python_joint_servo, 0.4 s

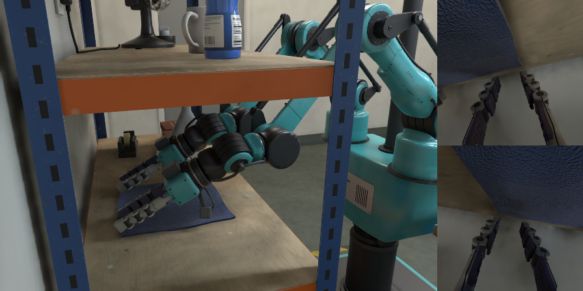R joints -24 56 130 -44 43 53, 838 52 831, 86 -13 -50, 16 99 0, 40. L joints 9 50 136 29 35 -34, 844 241 831, 85 -14 -50, 16 99 0, 40. Torso joints 24. Camera 834 921 1192, -26 -92 -31, -96 27 -2
right.servo_j([-0.422, 0.969, 2.266, -0.764, 0.755, 0.927])
right.gripper.move(0.040)
left.servo_j([0.163, 0.879, 2.369, 0.510, 0.605, -0.596])
left.gripper.move(0.040)
torso.move(0.024)

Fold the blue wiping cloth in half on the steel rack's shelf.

right.servo_j([-0.421, 1.000, 2.280, -0.748, 0.763, 0.914])
left.servo_j([0.163, 0.913, 2.389, 0.498, 0.614, -0.588])
